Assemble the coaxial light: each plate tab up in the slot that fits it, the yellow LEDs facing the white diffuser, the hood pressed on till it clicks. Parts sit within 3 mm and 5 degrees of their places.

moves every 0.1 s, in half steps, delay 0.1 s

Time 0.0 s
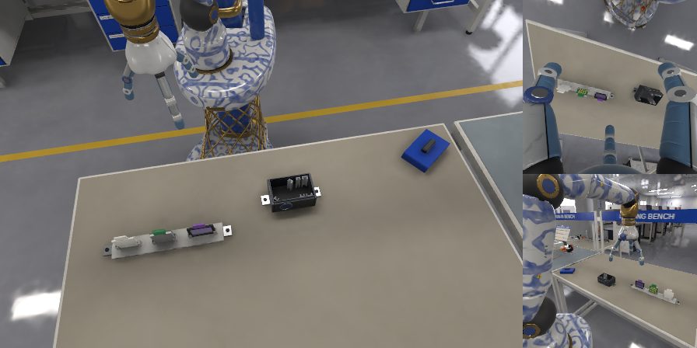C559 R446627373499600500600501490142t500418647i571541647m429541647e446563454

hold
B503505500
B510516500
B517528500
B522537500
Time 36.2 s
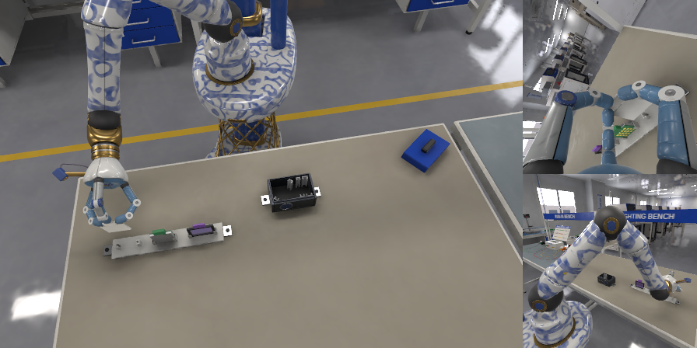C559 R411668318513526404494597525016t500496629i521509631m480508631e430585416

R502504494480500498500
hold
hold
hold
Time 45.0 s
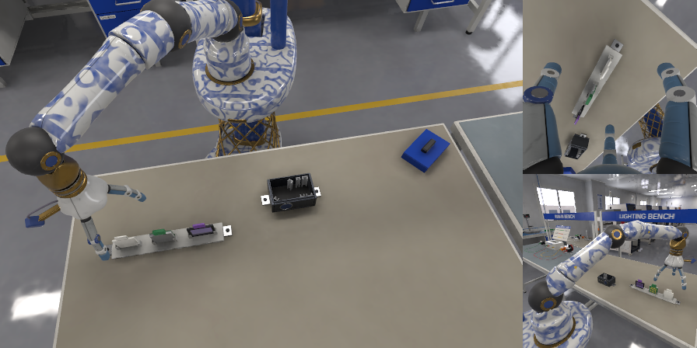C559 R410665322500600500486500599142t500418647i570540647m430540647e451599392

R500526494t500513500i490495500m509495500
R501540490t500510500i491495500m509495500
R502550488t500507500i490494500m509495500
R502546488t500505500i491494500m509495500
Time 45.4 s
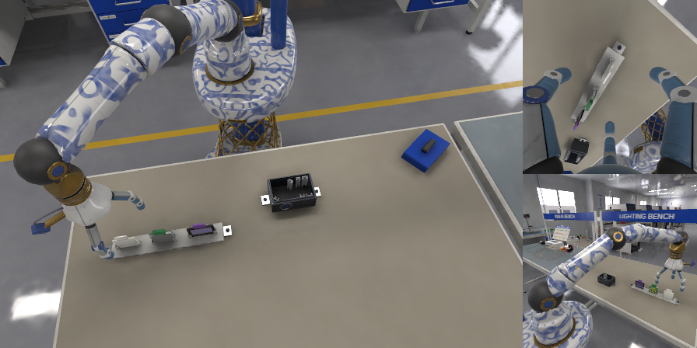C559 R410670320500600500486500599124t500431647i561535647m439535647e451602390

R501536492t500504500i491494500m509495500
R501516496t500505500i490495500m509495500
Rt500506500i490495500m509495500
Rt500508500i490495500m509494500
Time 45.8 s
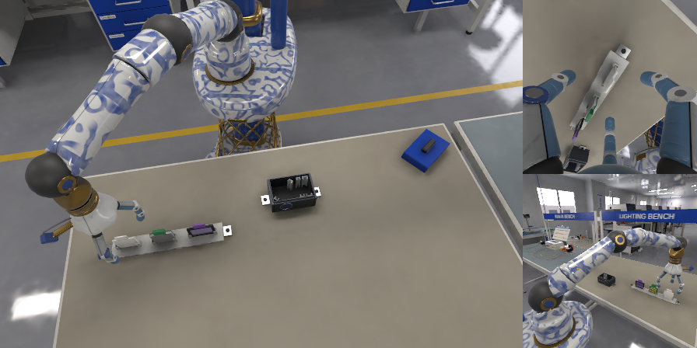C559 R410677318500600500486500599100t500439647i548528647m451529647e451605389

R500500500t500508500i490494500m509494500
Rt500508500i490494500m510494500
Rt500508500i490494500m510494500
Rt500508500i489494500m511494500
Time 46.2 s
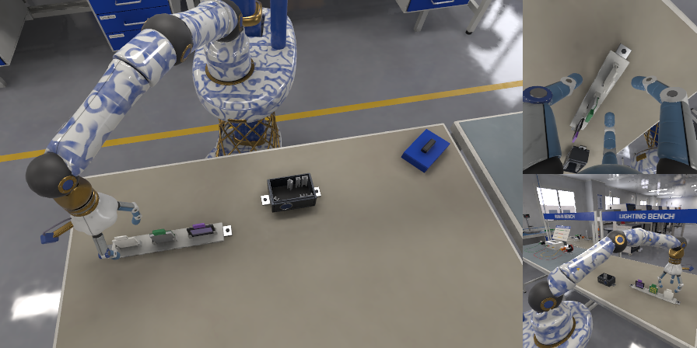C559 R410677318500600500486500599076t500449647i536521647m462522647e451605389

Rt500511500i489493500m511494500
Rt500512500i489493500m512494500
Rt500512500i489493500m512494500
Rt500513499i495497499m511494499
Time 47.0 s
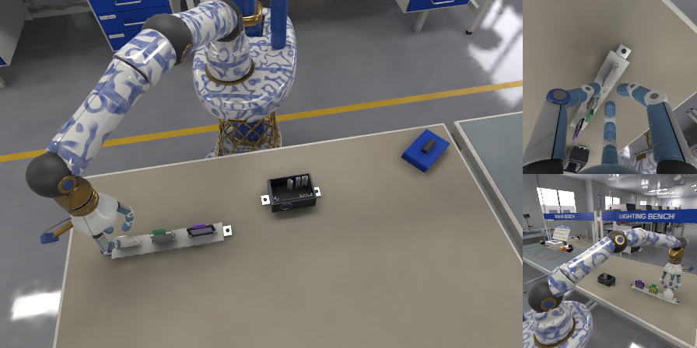C559 R410677318500600500486500599026t500477647i517510646m483510647e451605389

Rt500503500i500500501m501500500
Rt500506499i495497498m505497498
Rt500511496i490494494m510494494
Rt500500501i504502501m496502502
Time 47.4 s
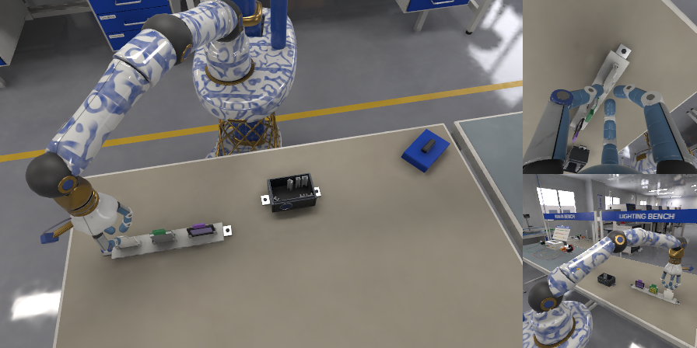C559 R410677318500600500486500599014t500481645i512507645m489507644e451605389

Ri507504503
Rt500495503
hold
R500502500
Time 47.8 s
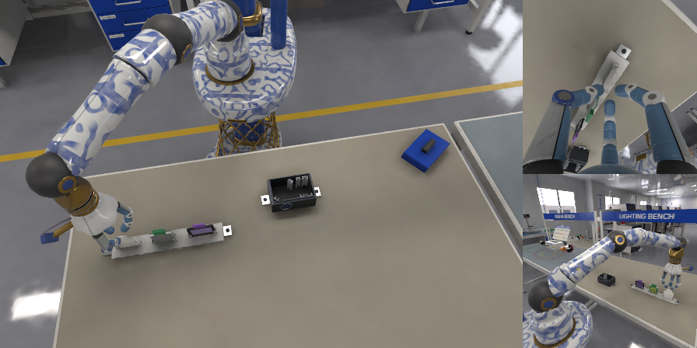C559 R410677318500600500486500599020t500481646i516509646m485508647e451605389

R495514503501500498500m499501500
R492524504
R493530502
R497528501t500503500i497499500m503498500
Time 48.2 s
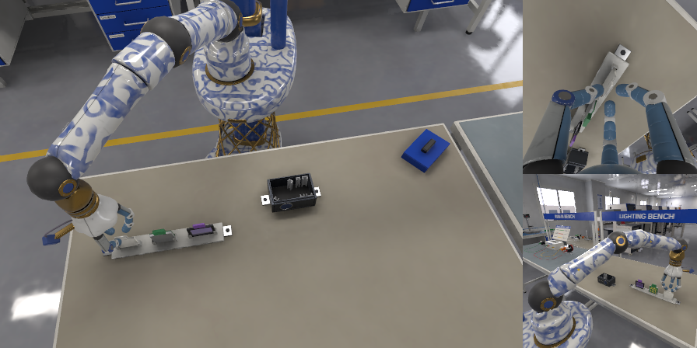C559 R409680319501600500486500599022t500481646i516509646m484509647e450606388

R500520500t500505500i496498500m504497500
Rm505497500
Rt500505500i496497500m505497500
Rt500505500i496497500m505498500
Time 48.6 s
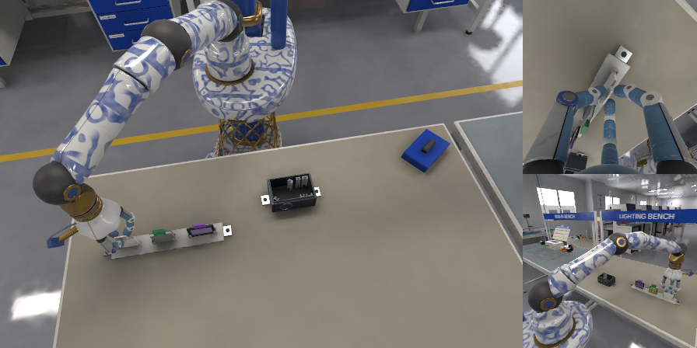C559 R409684319501600500485500599013t500486646i513508646m487507647e450607388

Rt500505500i496497500m505497500
Rt500499500i495497500m505497500
Rt500499499i495497499m500499499
Ri494497499
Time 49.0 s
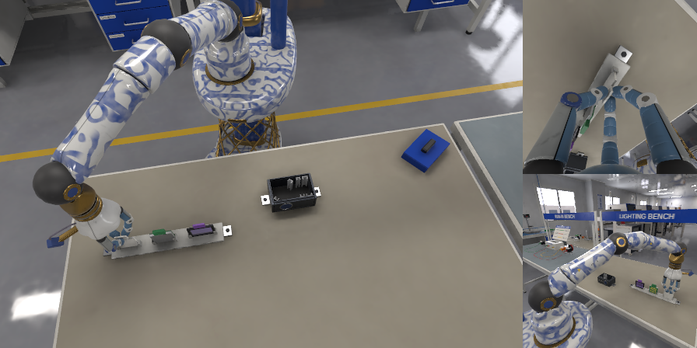C559 R409684319500600500486500599006t500487647i509506647m492505648e450607388

Rt500503499i498499499m503498498
Rt500510496i491494494m512493494
Rt500516492i484490488m520489488
Rt500518490i480487484m522487485
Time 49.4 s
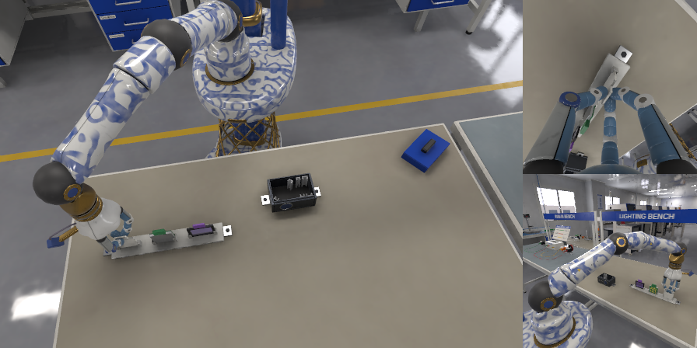C559 R409684319500600500486500599002t500488646i506504646m494504646e450607388

R500494500i480488485
R500476500m520488485
R499454502500498500500
R499428502500488500500
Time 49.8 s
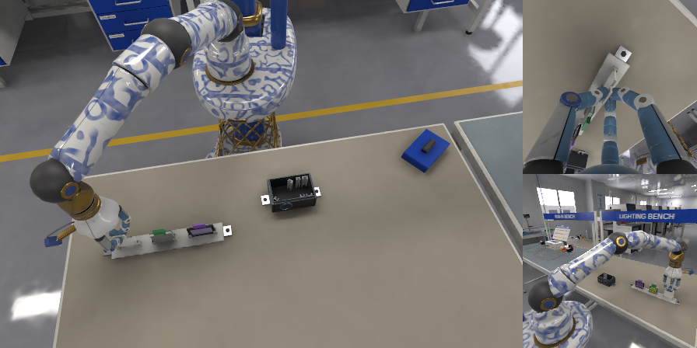C559 R409682319500600500486500599000t500489646i506504646m495504646e450607388

R506412502500478500500
R527422509500468500500
R554444515500462500500
R581472524502462501500
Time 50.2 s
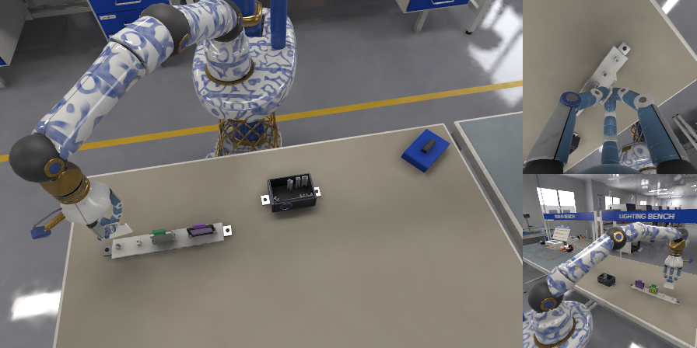C559 R413665320500600500468500595000t500489646i506504646m495504646e451601391

R594492528502462501500
R603500531501460498500
R603502531501460498500
R603502531502462501500
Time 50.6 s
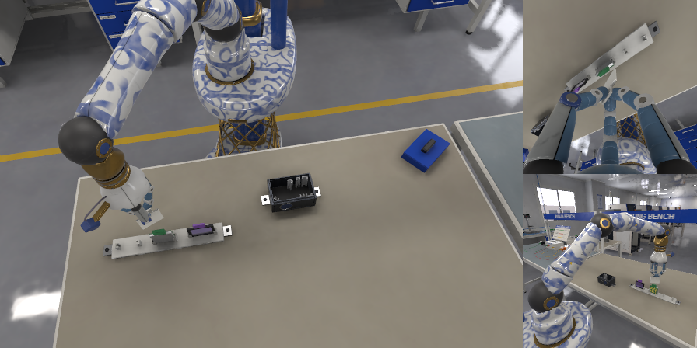C559 R430663325500600500446500584000t500489646i506504646m495504646e463588398

R603502531502462501500
R603502531500462500500
R603502533500462500500
R603502531503462499500
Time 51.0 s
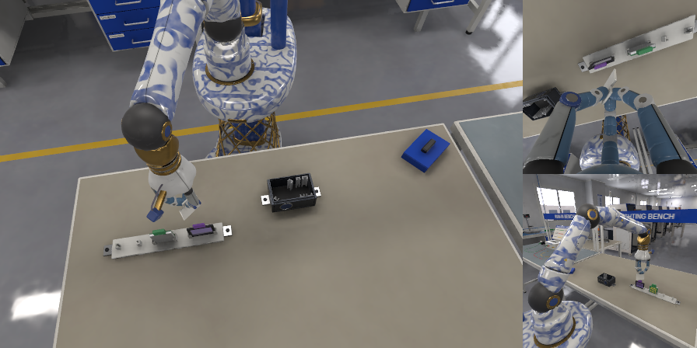C559 R454664332500600500422500563000t500489646i506504646m495504646e472580407

R603502531503460499500
R602502530501460498500
R603502531500462500500
R605502532500462500500
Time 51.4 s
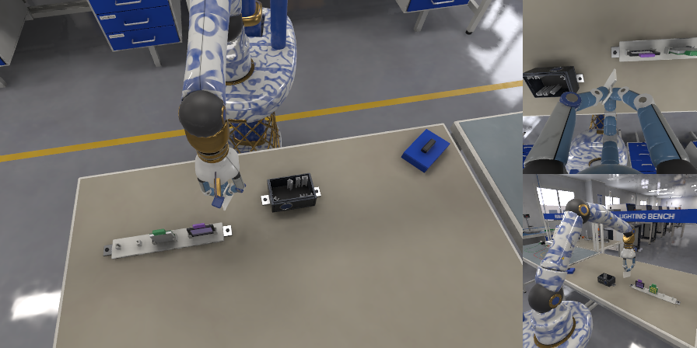C559 R476665338500600500408500538000t500489646i506504646m495504646e479575414

R603502531500460500500
R601502532501462498500
R603502531501462498500
R598504529500462500500
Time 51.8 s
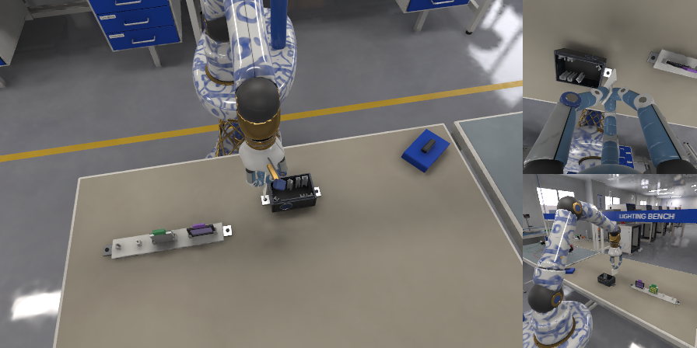C559 R498665345500600500401500511000t500489646i506504646m495504646e484573419

R592502527500464500500
R575502522501472498500
R552500515501482498500
R527500509501490498500
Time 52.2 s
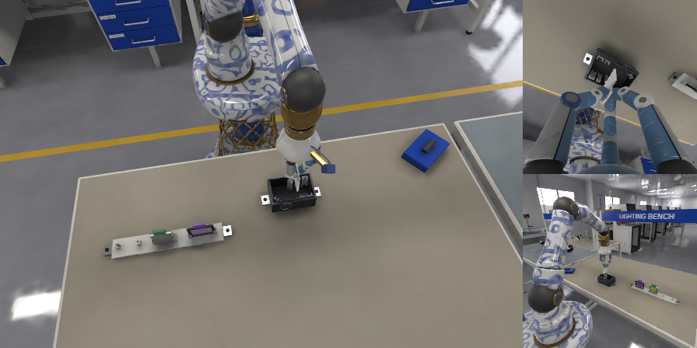C559 R514666349500600500401500490000t500489646i506504646m495504646e489573421

hold
hold
R498504499
R498518499503502499500
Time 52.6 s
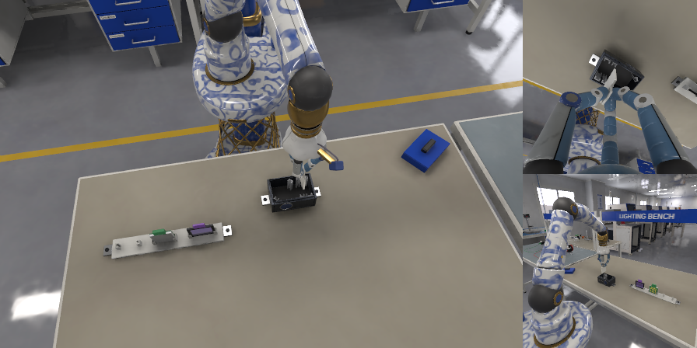C559 R517666350500600500401500485000t500489646i506504646m495504646e490573421

R498532499
R498538499503502499500
R500534500
R500530500
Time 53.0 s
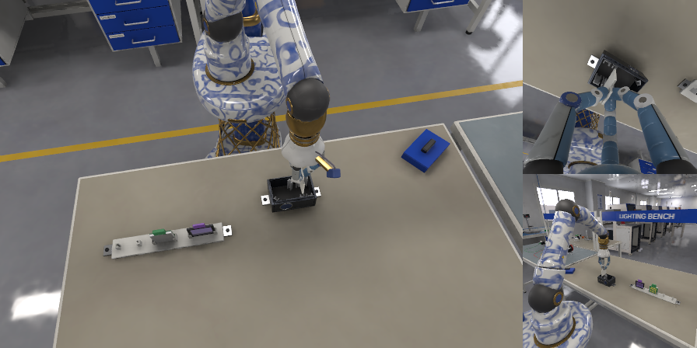C559 R517672350501600502401501486000t500489646i506504646m495504646e491575419

R500526500
R499532502
R500540500
R500540500
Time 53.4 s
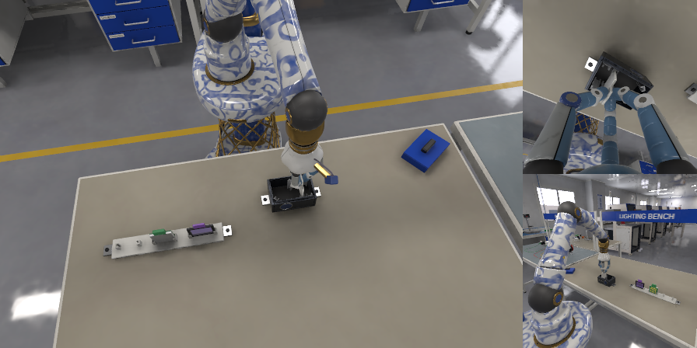C559 R517679350501600502401501486000t500489646i506504646m495504646e492576416

R500534500
R497520501
R498506499
hold
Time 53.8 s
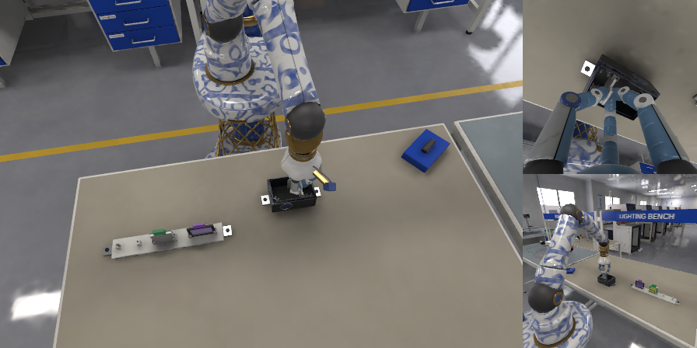C559 R517685350501600502401502486000t500489646i506504646m495504646e493578414

hold
R500500500t500509496i490494493m511493493
Rt500499500i499500500m501500500
Ri501500500m499500500
R500500500t500499500i501501500m499501500
Rt500499499i502501499m498501499
Rt500498499m498501499
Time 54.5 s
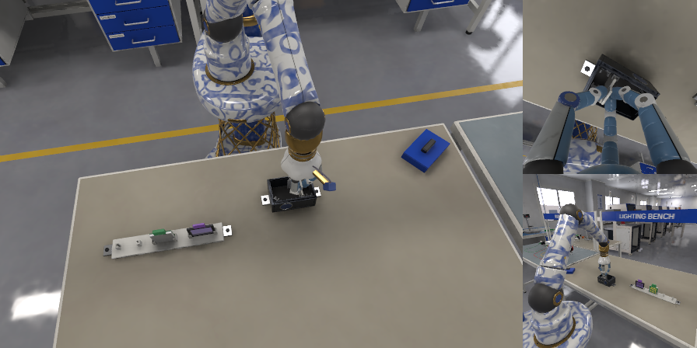C559 R517685350501600502401502486004t500487647i508505647m494505646e493578414

Rt500494500i506503500m493503500
Ri506503501m492503501
R500498500t500497501
R500484500t500501500
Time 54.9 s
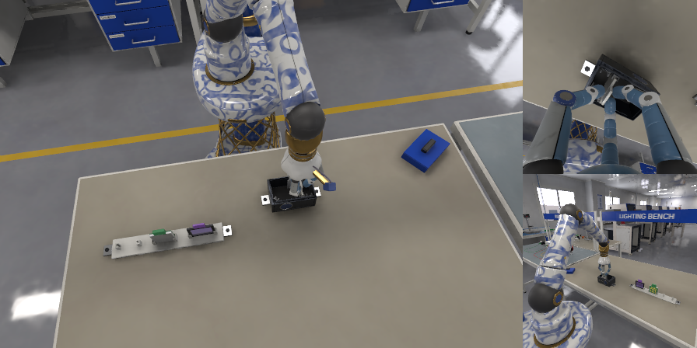C559 R517685350501600502401502486015t500482646i512507646m488507646e493578414

R498464499i502501500
R485448495500508500500
R466444487500518500500t500499500i502501500m499501500
R446460479500528500500t500493500i506503500m494504500
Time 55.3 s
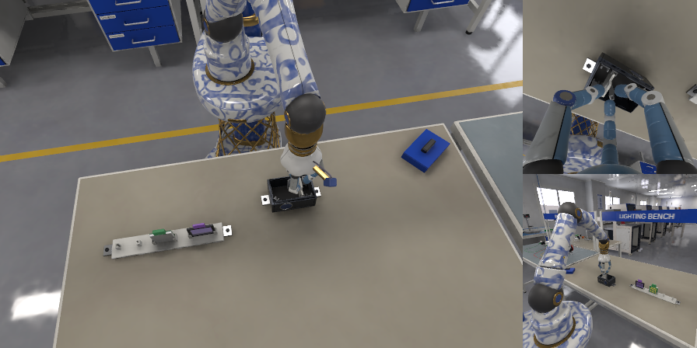C559 R516678350501600501401501488019t500483646i515509646m485508647e492576416

R433484474502536501500t500489500i510506500m490506500
R429500473502538501500
R428504471500538500500
R425504472499538502500t500498500
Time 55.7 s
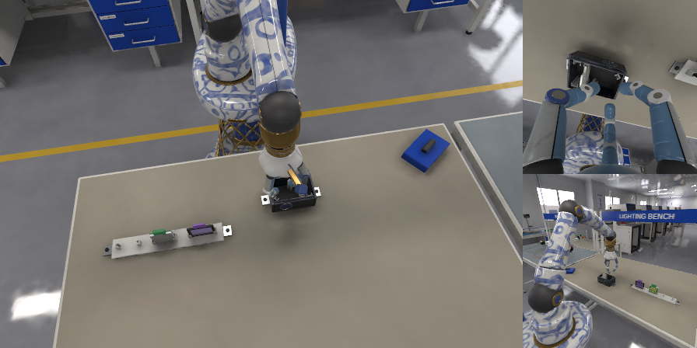C559 R503674345502600502401502512037t500473646i523513646m477513647e488575416

R427504472499538502500
R428504471499540502500
R427504472500538500500
R427504472500538500500
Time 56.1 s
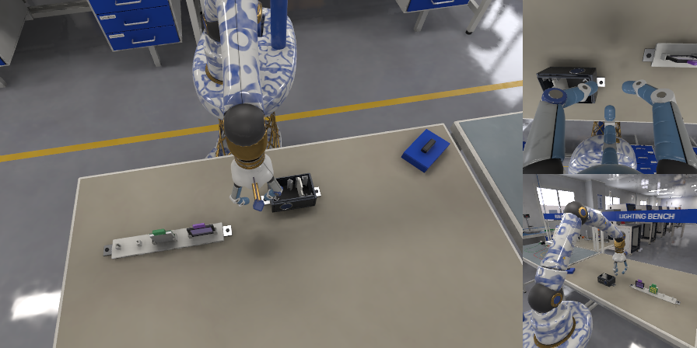C559 R488674339501600501408501539042t500471646i525515647m475515647e484577412

R427502472499538502500
R429502471499540502500
R429504473499538502500
R427504472499538502500
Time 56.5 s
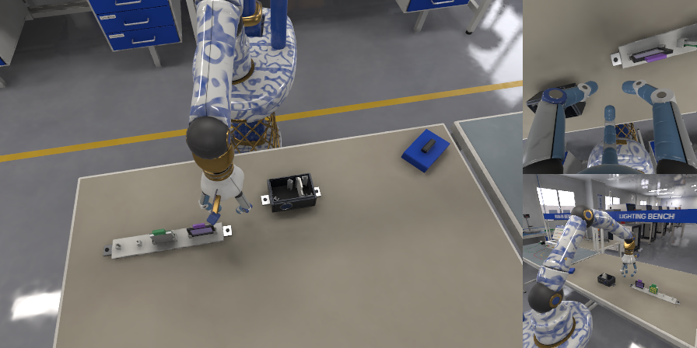C559 R473675333501600501423501563042t500471646i525515647m475515647e481580407

R427504472497538501500
R427504472500538500500
R427502472500538500500
R428504471499538502500
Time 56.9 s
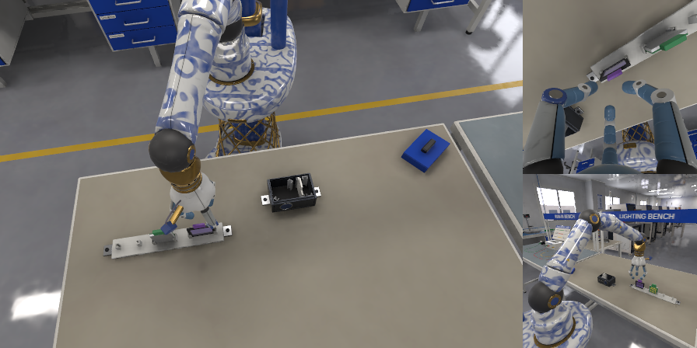C559 R457676328501600501443500582042t500471646i525515647m475515647e476585401

R429504471499538502500
R431504474499536502500
R431504474499536502500
R442502479500530500500
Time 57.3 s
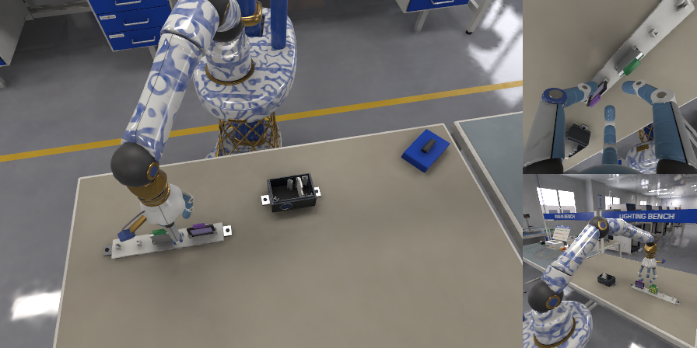C559 R443677322500600501468499595042t500471646i525515647m475515647e470592395

R455502483498524499500
R474500490497514501500
hold
R500500500500500500500
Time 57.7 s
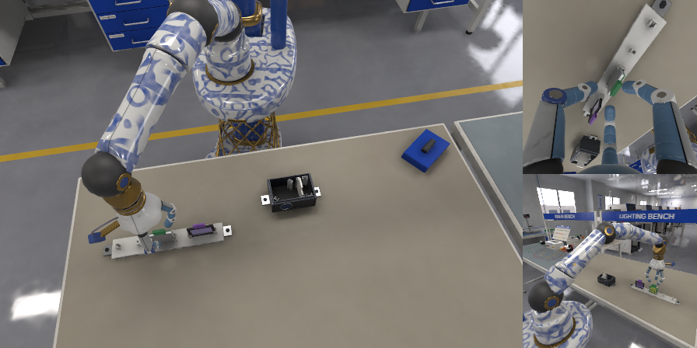C559 R433677318500600500485500599042t500471646i525515647m475515647e465598391

hold
hold
R498508499
R496520501500502500500
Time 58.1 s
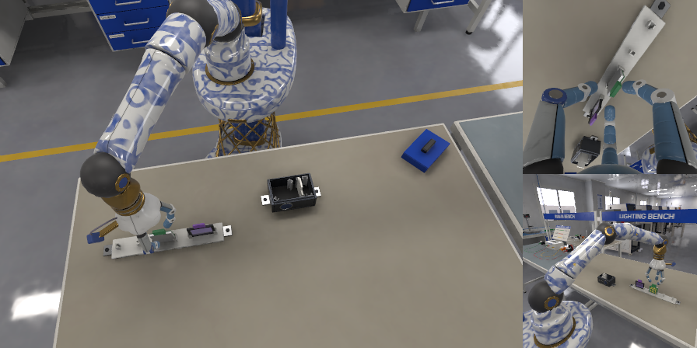C559 R433677318500600500485500599042t500471646i525515647m475515647e465598391

R496530501
R499530502t500501500i499499500m501499500
R500522500t500505500i496497500m505497500
R499510502
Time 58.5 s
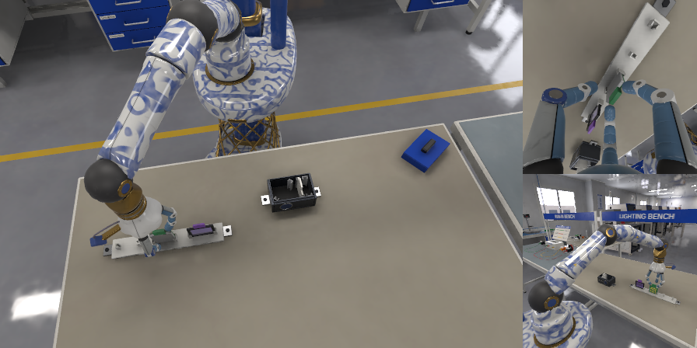C559 R432682318500600500486500599042t500471646i525515647m475514647e465600390

R499504502t500505500i496498500m505497500
Rt500505500i496498500m501500500
Rt500505500i496498500m500501500
Rt500505500i500501500
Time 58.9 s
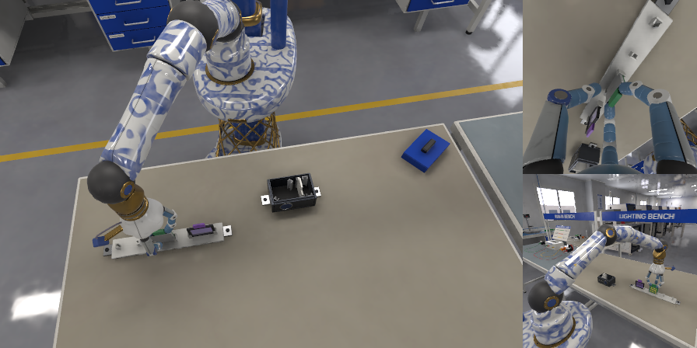C559 R432684319500600500486500599032t500477646i521512647m479512647e465600389

Rt500505500i501501500
Rt500505500
Rt500505500
Rt500505500
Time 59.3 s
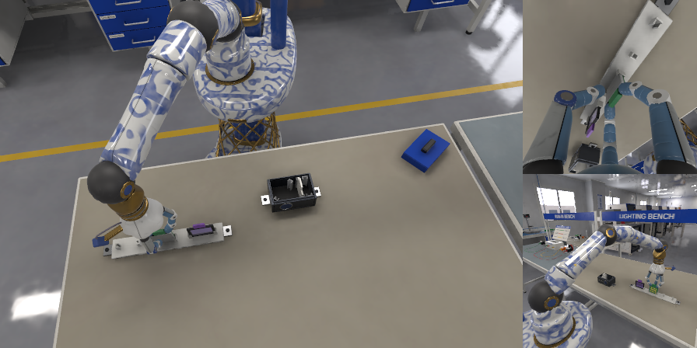C559 R432684319500600500486500599027t500484647i521512646m478512647e465600389

Rt500505500
Rt500505500
Rt500505500
Rt500505500
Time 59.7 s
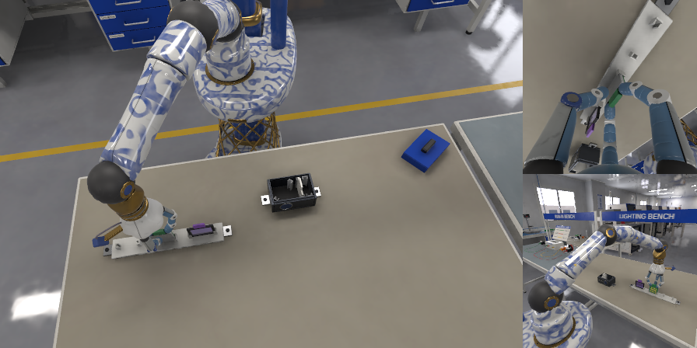C559 R432684319500600500486500599024t500489647i521512646m478512647e465600389

Rt500501500i499499500m502499500
Rt500502498i495497498m506497498
Rt500505496i491495496m510494496
Rt500506496i489494495m512494495
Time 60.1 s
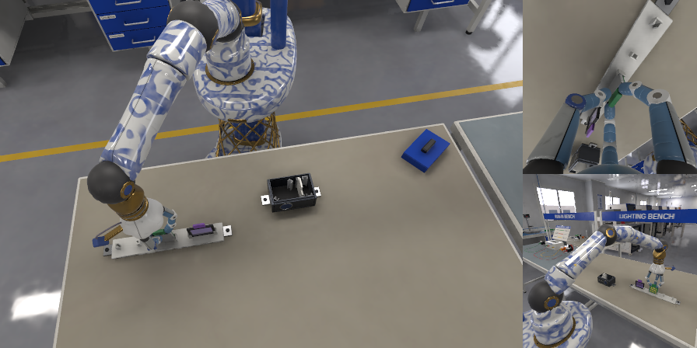C559 R432684319500600500486500599020t500494646i521511646m479512647e465600389

hold
hold
R499500502
R499496504
R499478504i490497496
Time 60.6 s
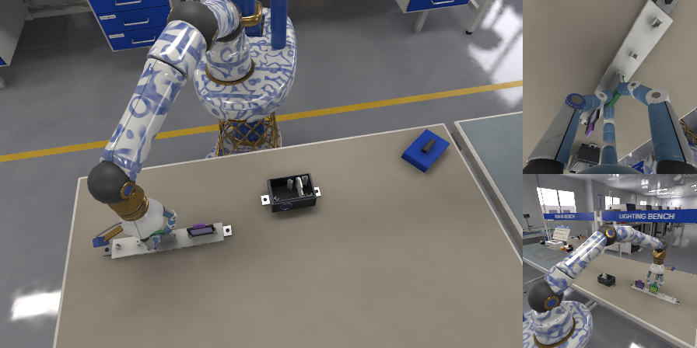C559 R432684319500600501486500599015t500497644i520509645m480509646e465600390

R499454502500498500500
R499428502500490500500
R504412501500478500500
R521418507500468500500
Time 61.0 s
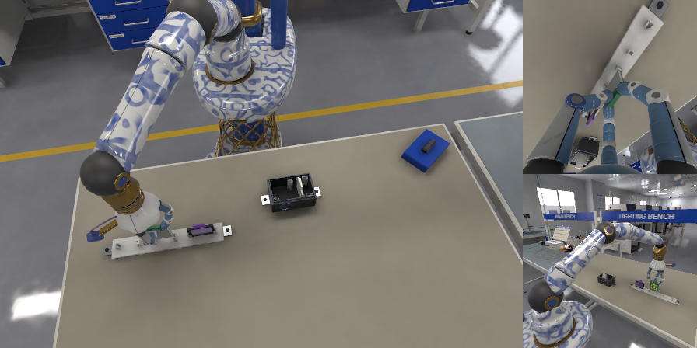C559 R432676319500600500483500599015t500497644i520509645m480509646e465596392

R541440515500464500500
R566468523500462500500
R581490530500462500500i489497496m511497496
R588502532502460501500
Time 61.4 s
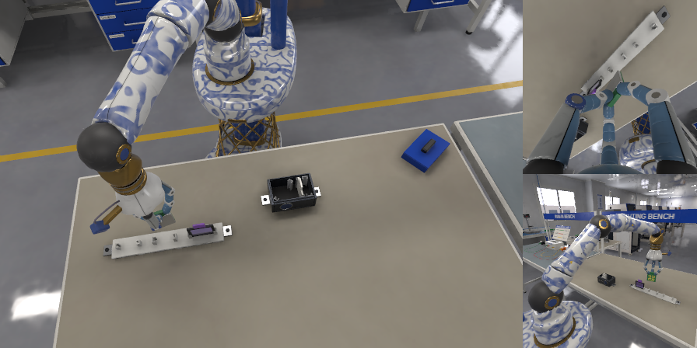C559 R440663322500600500460500591015t500497644i520509645m480509646e468589398

R590502533502460501500
R586502532500462500500
R589502530501462498500
R589502530503462499500i489498496
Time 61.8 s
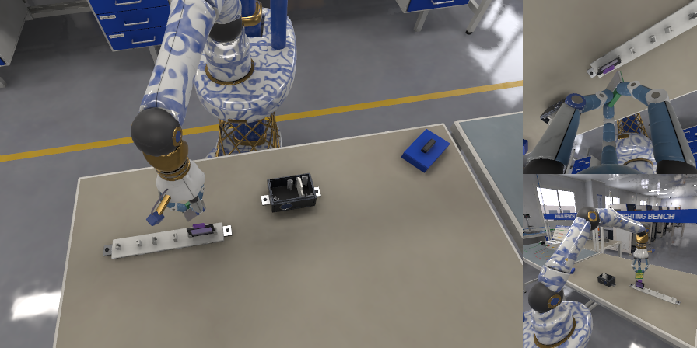C559 R458663328500600500435500576015t500497644i519509645m480509646e476581406

R591502531502462501500
R588502532500460500500
R588502532501460498500
R586502532501462498500t500502499
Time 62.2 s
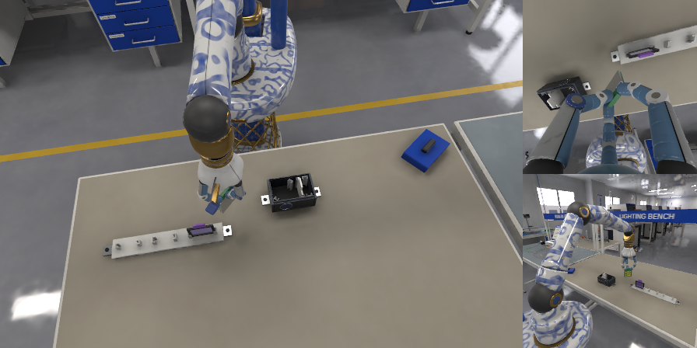C559 R475664334500600500419500558015t500497644i519509645m480509646e482576412

R588502532500462500500
R588502532500462500500m511498496
R588502532500462500500
R587502530500462500500
